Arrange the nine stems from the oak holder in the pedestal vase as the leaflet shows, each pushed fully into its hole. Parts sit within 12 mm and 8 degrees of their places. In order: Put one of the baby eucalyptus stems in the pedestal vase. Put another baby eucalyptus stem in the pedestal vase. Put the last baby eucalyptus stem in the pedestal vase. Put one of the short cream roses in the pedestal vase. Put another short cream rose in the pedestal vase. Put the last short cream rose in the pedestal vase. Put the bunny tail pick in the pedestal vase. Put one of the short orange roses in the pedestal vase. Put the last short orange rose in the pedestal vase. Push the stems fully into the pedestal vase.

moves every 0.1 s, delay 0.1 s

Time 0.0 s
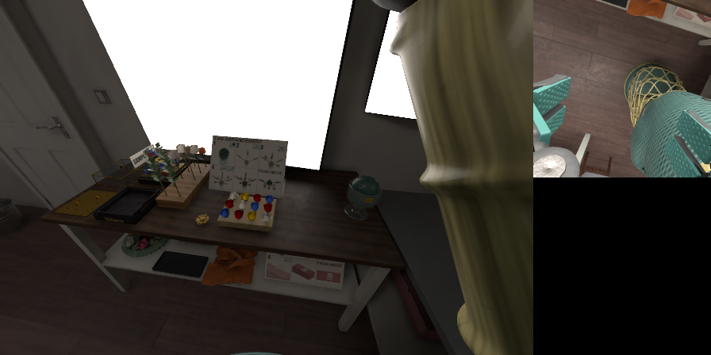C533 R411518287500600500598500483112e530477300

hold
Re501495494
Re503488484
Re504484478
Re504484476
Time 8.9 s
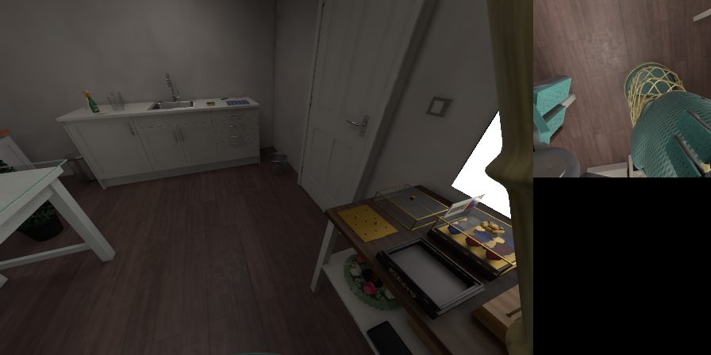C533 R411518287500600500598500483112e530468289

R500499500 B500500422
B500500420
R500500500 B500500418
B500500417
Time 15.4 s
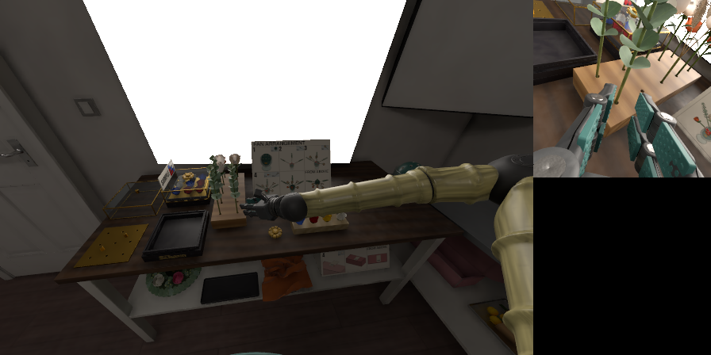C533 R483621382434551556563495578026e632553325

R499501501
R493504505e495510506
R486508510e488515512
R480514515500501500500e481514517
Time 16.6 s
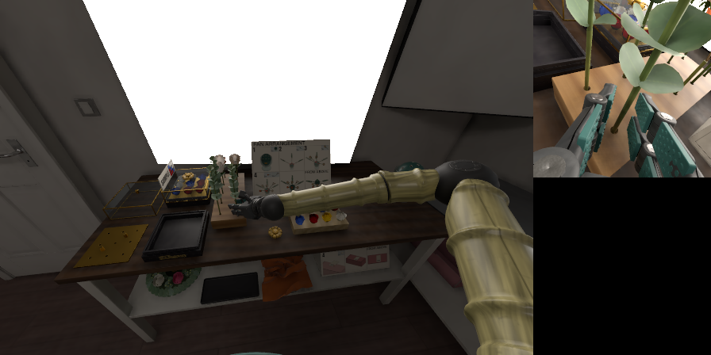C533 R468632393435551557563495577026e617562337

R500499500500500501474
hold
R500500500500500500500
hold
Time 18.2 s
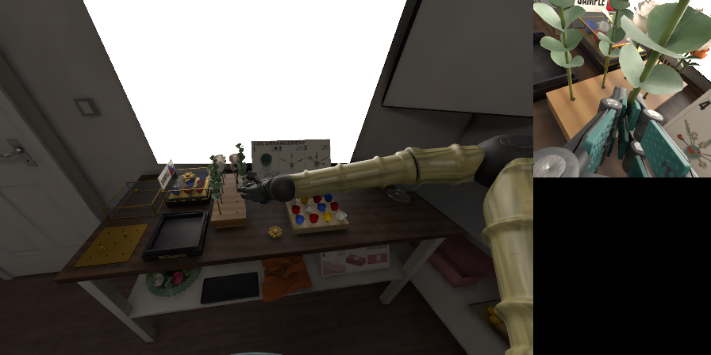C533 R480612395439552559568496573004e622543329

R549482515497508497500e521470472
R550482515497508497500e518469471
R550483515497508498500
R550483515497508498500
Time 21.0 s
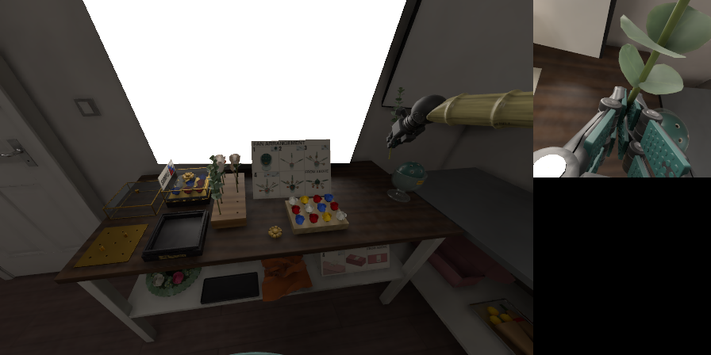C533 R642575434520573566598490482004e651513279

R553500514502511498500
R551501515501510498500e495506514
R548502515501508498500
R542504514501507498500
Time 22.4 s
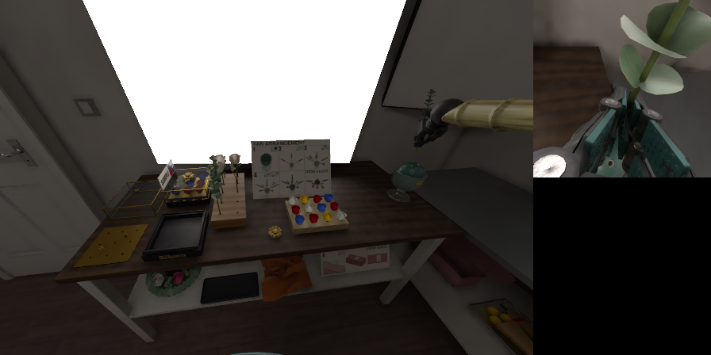C533 R678579444536570561591488461004e649521289

hold
hold
hold
R498503499
R498507499501500499500
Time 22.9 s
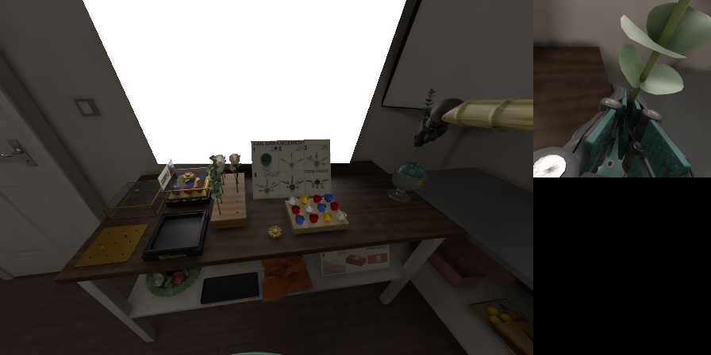C533 R678579444536570561591488461004e649521289

R499509498
R499509498
R499508497
R500508497
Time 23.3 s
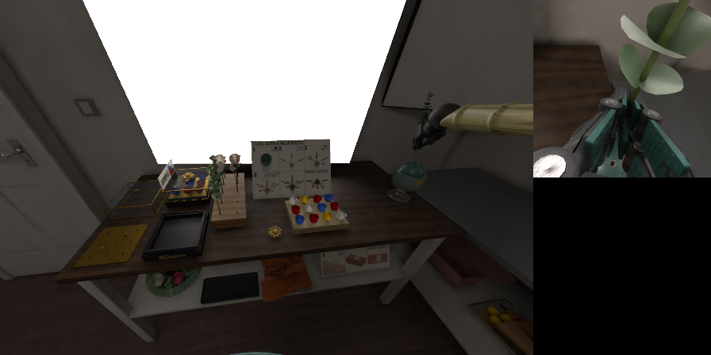C533 R678582443537569562591487460004e650521289

R500509497
R499512497
R499513497
R500513497
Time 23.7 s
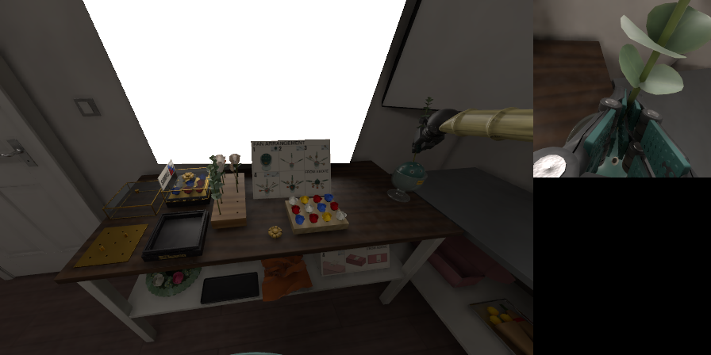C533 R678587442537569562591487460004e651522288

R500511497
R499509498
R499507498
R499505498
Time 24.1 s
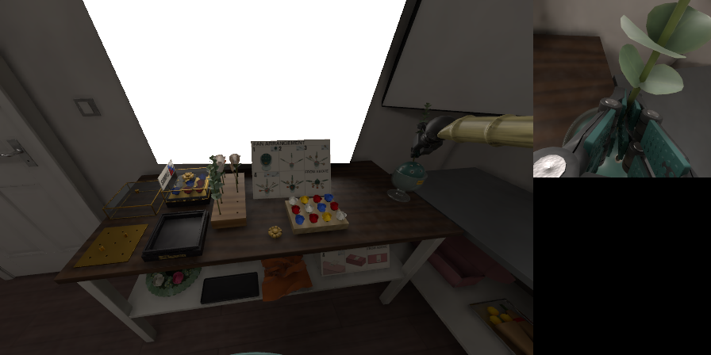C533 R678592441537569562591487460004e652523288

hold
hold
hold
R500502500499500500520
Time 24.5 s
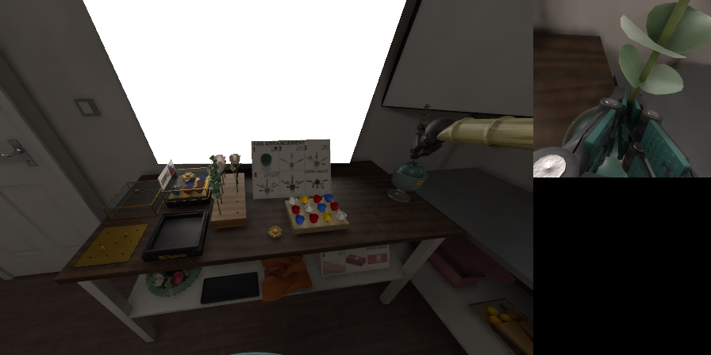C533 R678593441537569562591487461004e652524288

hold
hold
hold
hold
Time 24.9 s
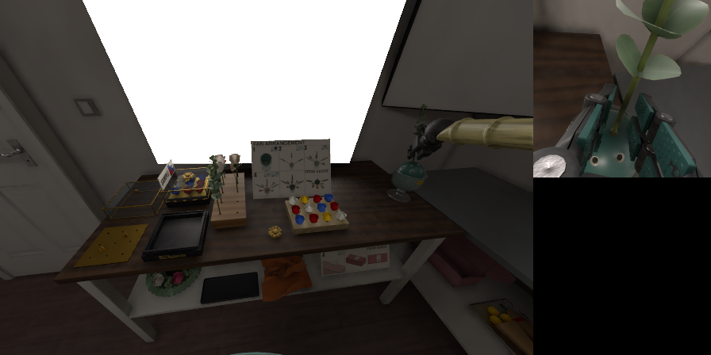C533 R678594441537569562591487461026e652524288

hold
hold
hold
R495492493
R491485486
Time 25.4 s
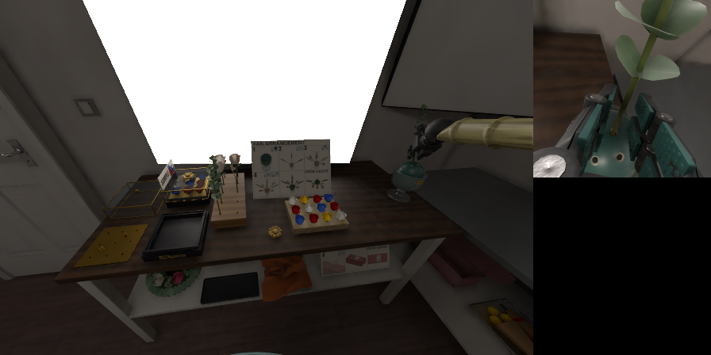C534 R678594440537570562591487461026e652524288

R490482484
R489485486
R482492489500499500500
R474497489500497499500
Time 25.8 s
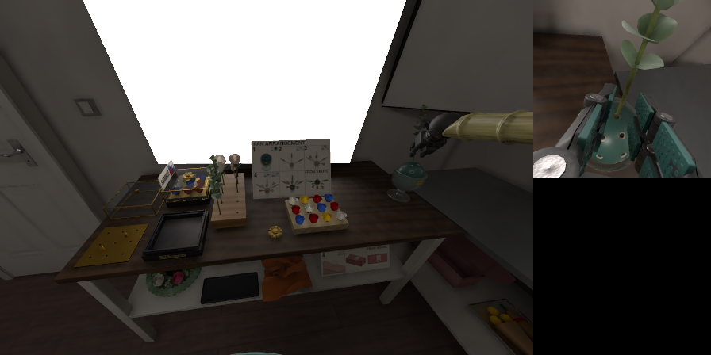C533 R674587434537569562591487461026e653519282

R464500487501496499500
R456501485501496498500
R451503485500495498500
R448505485500494498500
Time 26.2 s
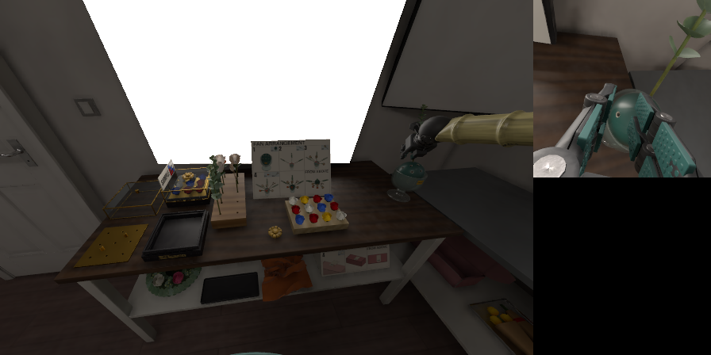C533 R657587428535567565593485466026e653514277

R448507485500494498500
R448506485501494498500
R448507486501493498500
R448507486500493497500e495494502
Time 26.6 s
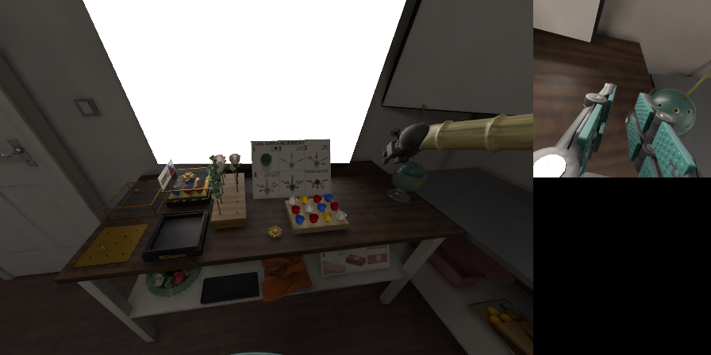C533 R634590422531565569595482475026e650509275

R448507486500493497500
R448508486501493498500
R448507486501492498500
R448508486501492498500e493497508
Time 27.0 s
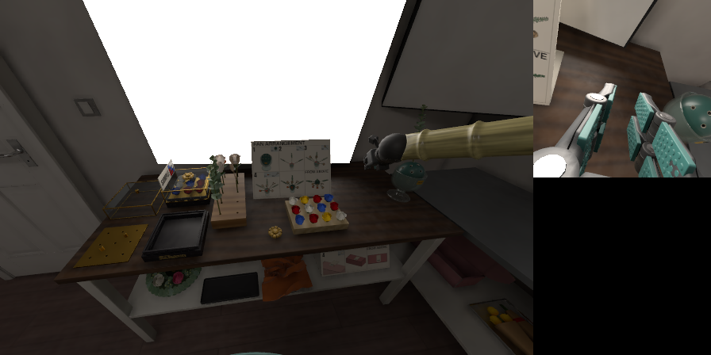C533 R611594416526563573596479485026e647506277

R448508486501492498500e493499510
R448509486501491498500e491498512
R448509487502491498500e489498514
R448509486502491498500e489500515
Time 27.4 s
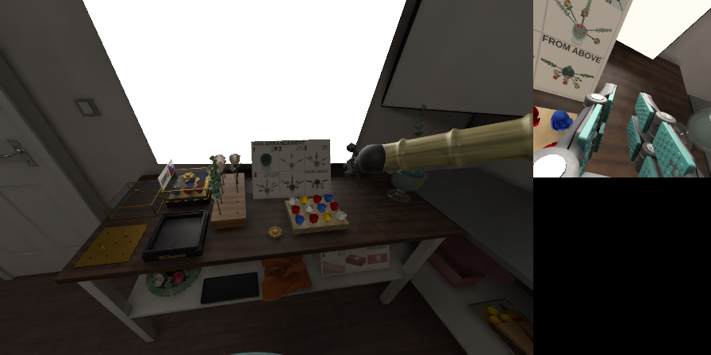C533 R588597410518561577597475497026e643505281

R448509486502490498500e490501515
R449509486502489498500e490502517
R448510486502488499500e491505517
R448511486503486500500e493508517
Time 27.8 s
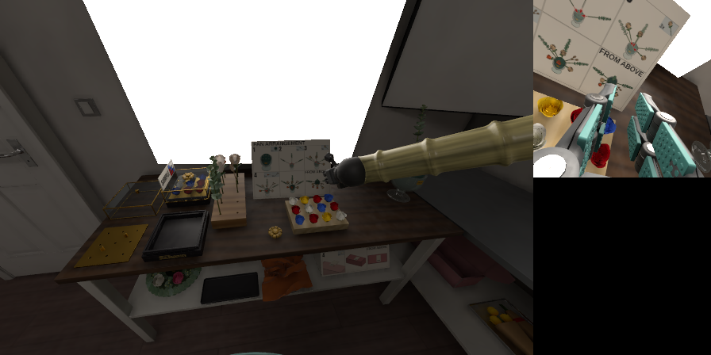C533 R565602404508558581595472510026e638505289

R449512486503485501500e496513517
R449512486504485503500e500518518
R449513485504485505500e503524519
R449513485504485507500e505529520
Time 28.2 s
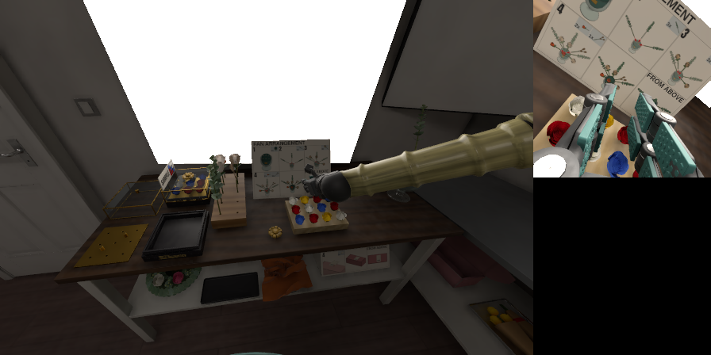C533 R542607398489553584592473529026e635510297

R449513485503485508500e505533521
R449513486503486508500e503536524
R448513486503488508500e498537527
R448513486503489509500
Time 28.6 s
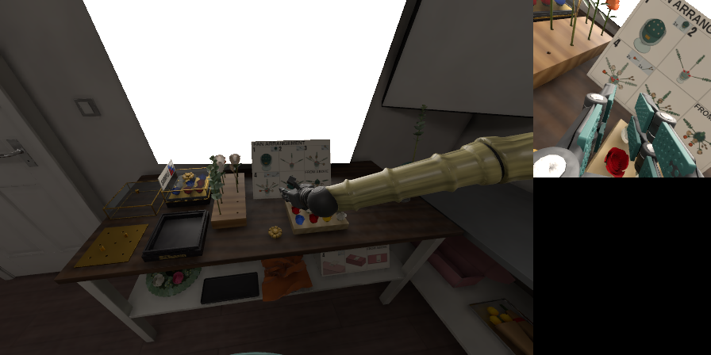C533 R519612392467547582587481546026e636522307

R449513486503490509500
R449513487502490508500e486535529
R448513487502491507500e482535530
R448513488502492507500e477536530
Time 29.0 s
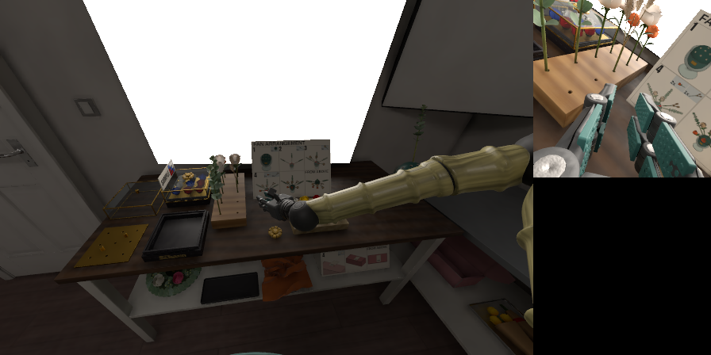C533 R496618386450540577581489558026e630537320

R449513488502493506500e474535529
R450513488502493506500e472533527
R453512490502494505500e470530525
R458511493501496504500e473527521
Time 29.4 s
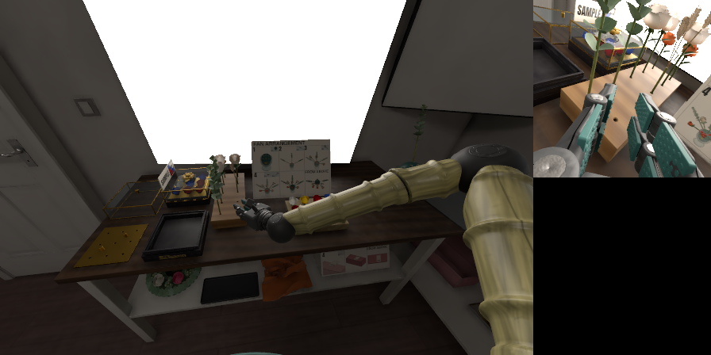C533 R474623381439533572575494566026e619551333

R468511495501497503500
R478509498501498502500
R489504499
hold
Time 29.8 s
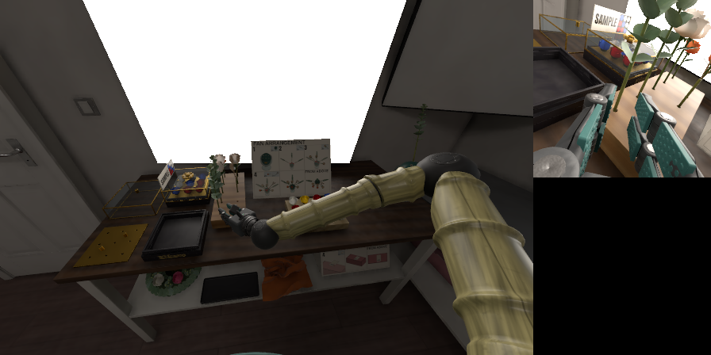C533 R461627379435529570573496568026e608559341

R500500500
hold
hold
hold
hold
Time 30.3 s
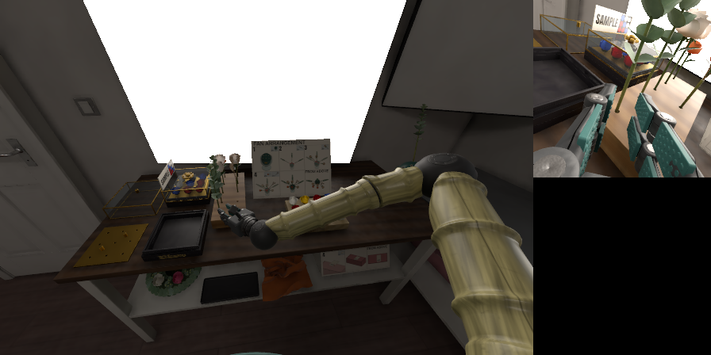C533 R461627379435529570573496569026e607560341

R501501500
hold
hold
hold
R492502508499500500500
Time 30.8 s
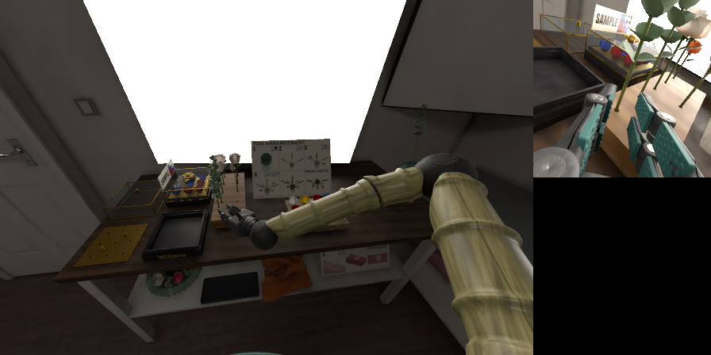C533 R461627379435529570573496568026e608560341

R485505516
R480508520e482506509
R480509520e482509509
R484507516e485507507
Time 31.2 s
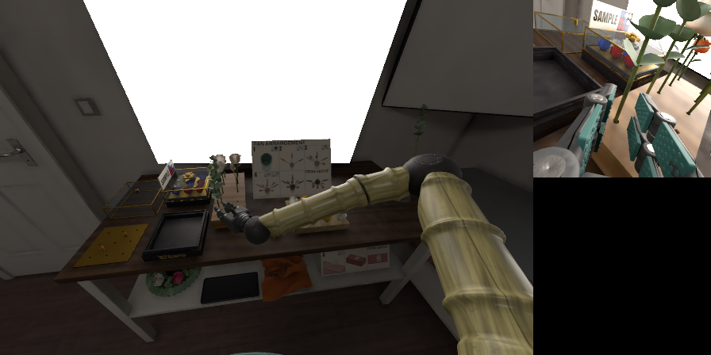C533 R454630386435530570573497569026e602562344

R490505511e490504504
R495502504e496501502
R499500501e498500501
hold
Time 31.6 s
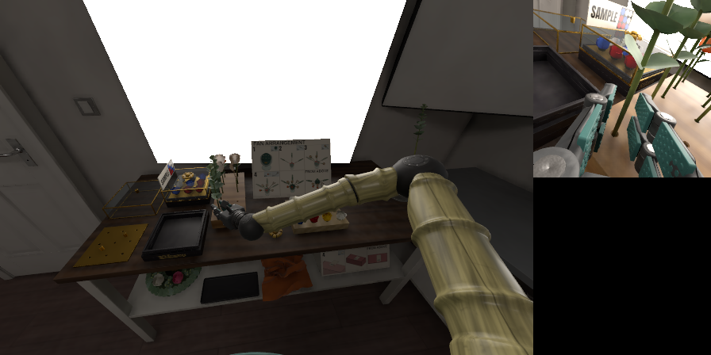C533 R451632390435530570573497569026e597564346

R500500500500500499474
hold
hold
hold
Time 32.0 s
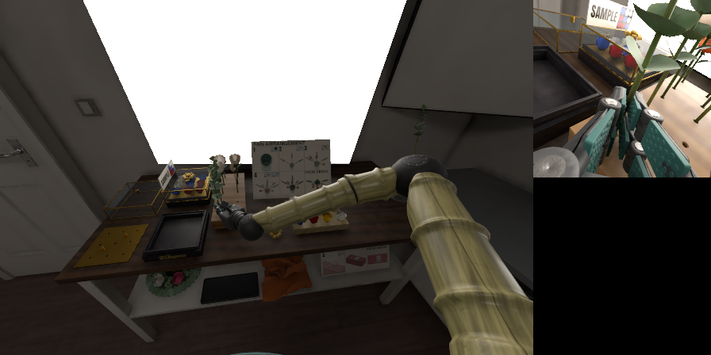C533 R451632391436530570573496569004e597563346

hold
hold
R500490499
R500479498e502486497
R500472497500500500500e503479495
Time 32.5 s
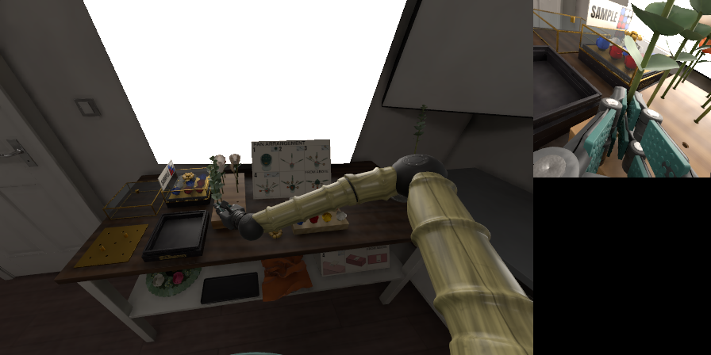C534 R451631390435531570573496569004e597562346

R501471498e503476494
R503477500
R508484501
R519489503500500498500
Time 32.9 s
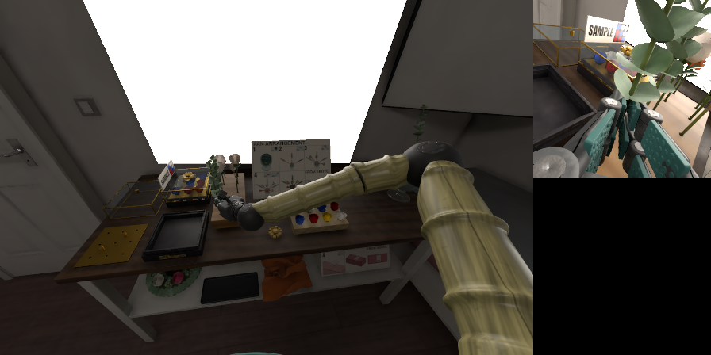C533 R451619390435530570573497569004e598553343

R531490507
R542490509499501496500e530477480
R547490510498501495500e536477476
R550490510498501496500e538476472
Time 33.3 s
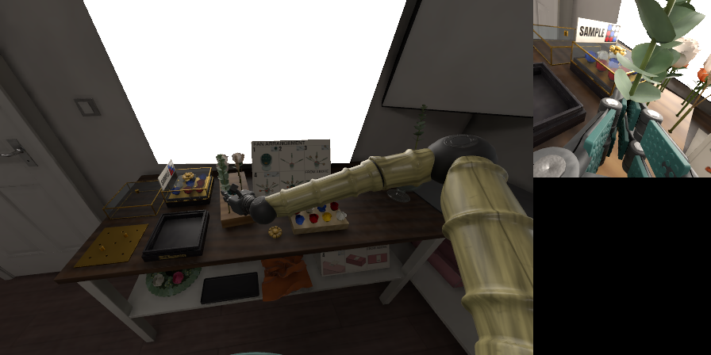C533 R463615392436532570573496568004e609546337

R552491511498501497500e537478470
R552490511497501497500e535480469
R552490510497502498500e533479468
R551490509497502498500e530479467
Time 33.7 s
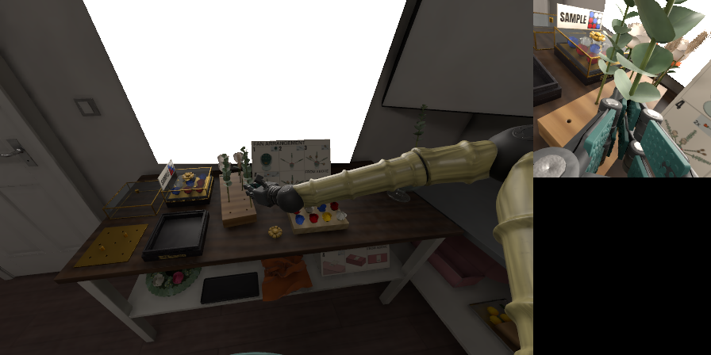C533 R486610396439538570573494568004e625537324

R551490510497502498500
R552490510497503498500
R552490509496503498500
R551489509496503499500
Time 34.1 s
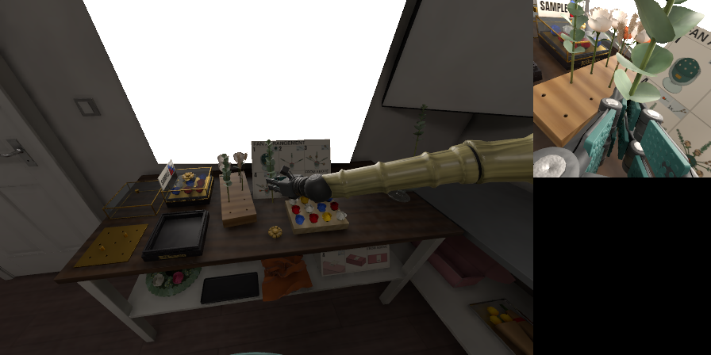C533 R509606400442542570576496565004e638529309

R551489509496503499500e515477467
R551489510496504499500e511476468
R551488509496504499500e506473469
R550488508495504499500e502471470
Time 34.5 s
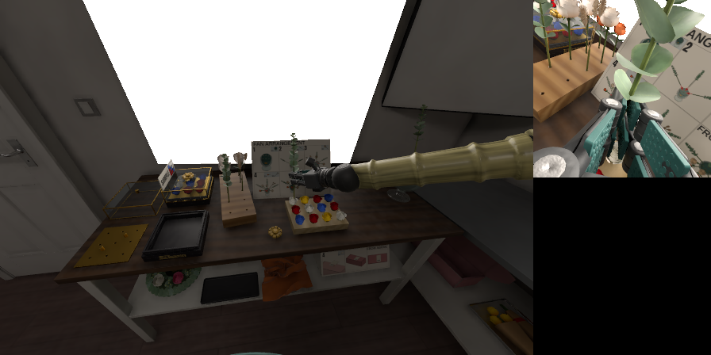C533 R532601404446546570579499562004e645520294

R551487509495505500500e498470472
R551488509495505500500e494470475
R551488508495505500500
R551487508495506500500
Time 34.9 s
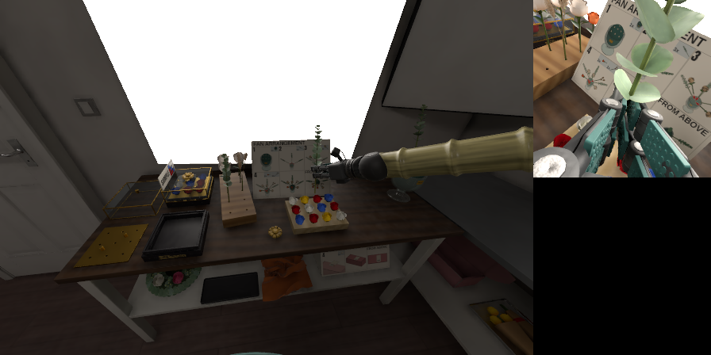C533 R555596407450551570582503557004e646509281

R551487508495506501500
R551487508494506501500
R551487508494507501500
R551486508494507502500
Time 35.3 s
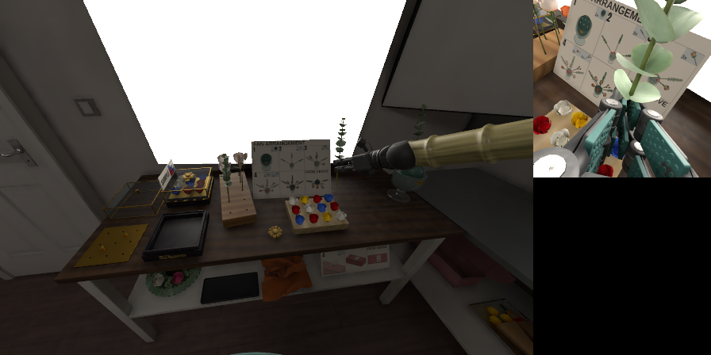C533 R578591410454555570586510549004e642498272

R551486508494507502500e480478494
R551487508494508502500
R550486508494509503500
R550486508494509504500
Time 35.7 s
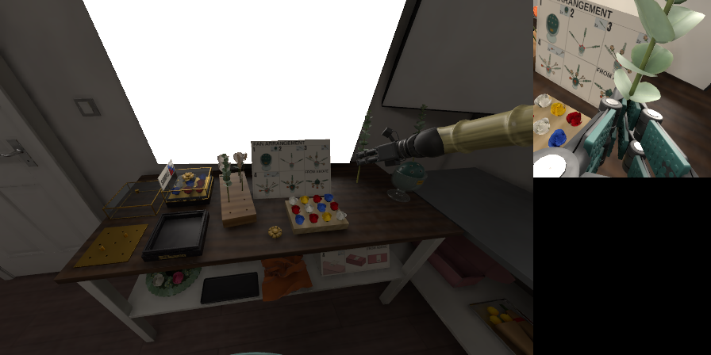C533 R602585413459559569591517539004e635489269

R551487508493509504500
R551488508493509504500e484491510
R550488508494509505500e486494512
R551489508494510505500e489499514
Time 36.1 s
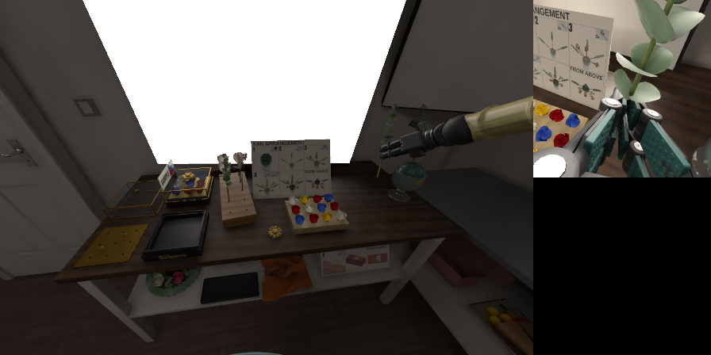C533 R624579415464564568593527524004e629485271

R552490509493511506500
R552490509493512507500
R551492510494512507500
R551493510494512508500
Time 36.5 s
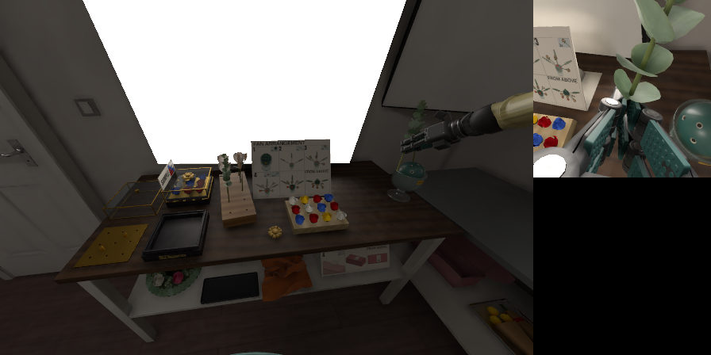C533 R648574419468567567592538506004e626486277

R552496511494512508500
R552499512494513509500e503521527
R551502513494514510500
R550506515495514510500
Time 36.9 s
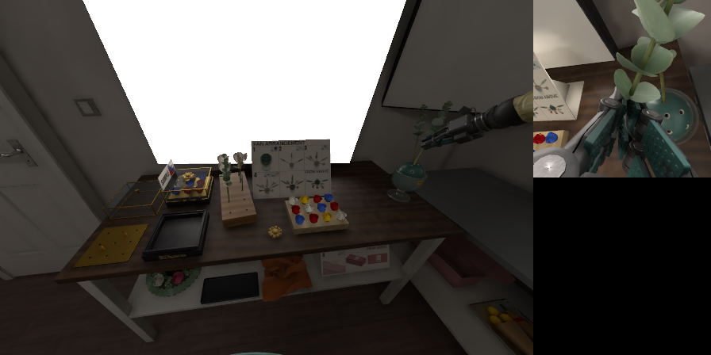C533 R671572423471570566585550485004e627494288

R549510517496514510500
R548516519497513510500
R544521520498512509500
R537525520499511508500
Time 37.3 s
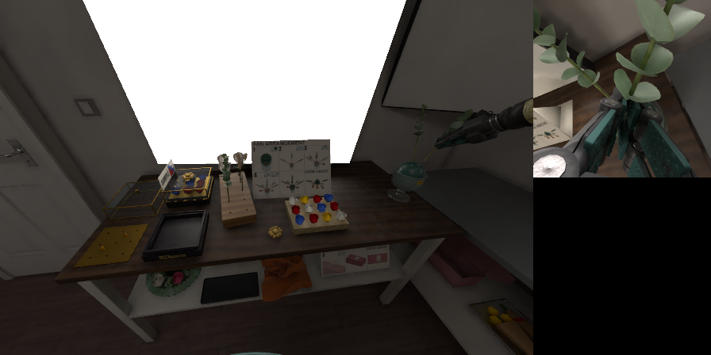C533 R693576430473571566571560465004e633511301

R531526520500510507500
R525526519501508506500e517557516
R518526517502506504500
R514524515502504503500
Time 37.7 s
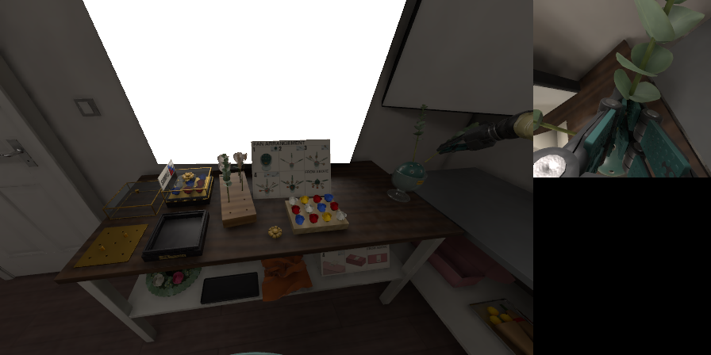C534 R708588438475569568559567454004e641537311

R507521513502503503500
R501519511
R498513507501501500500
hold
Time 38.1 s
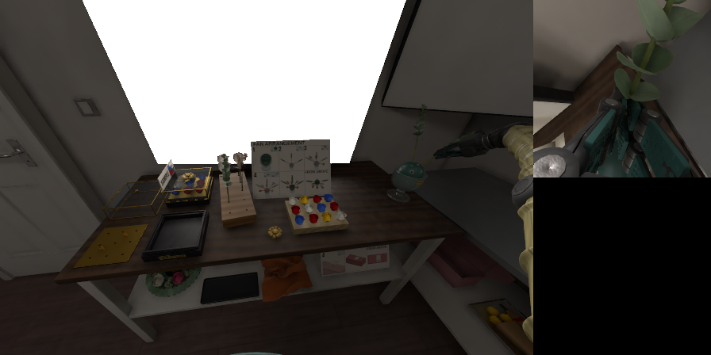C533 R712596443474567570553570453004e643558316

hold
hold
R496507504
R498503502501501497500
